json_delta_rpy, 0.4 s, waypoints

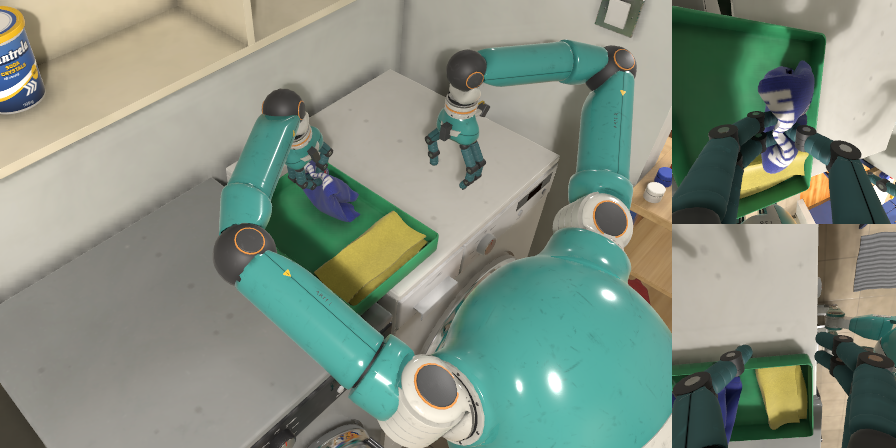R 400 -239 138, 0 0 -100, -100 4 0, 70, tips 0 -44 146, 12 43 147, -12 43 147. L 590 -40 131, 7 -37 -93, -3 -93 37, 0, tips 0 8 142, 12 -10 145, -12 -7 144. Base. Camera -133 617 1003, 49 -49 -72, -71 -71 -1

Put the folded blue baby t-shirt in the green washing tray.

{"right": {"grip": 0.56, "thumb": {"thumb_x": 0.0, "thumb_y": 0.2, "thumb_z": 0.0}, "index": {"index_x": 0.0, "index_y": 0.1, "index_z": -0.5}, "middle": {"middle_x": 0.0, "middle_y": -0.3, "middle_z": -0.1}}, "left": {"position": {"x": 4.5, "y": 46.5, "z": -56.9}, "rotation": {"roll": 2.6, "pitch": 2.0, "yaw": -0.4}, "thumb": {"thumb_x": 0.0, "thumb_y": -11.3, "thumb_z": -5.6}, "index": {"index_x": 0.0, "index_y": 11.7, "index_z": -5.0}, "middle": {"middle_x": 0.0, "middle_y": 7.8, "middle_z": -3.3}}, "base": {"forward": 0.0, "left": -0.1, "turn_left": 0.0}}
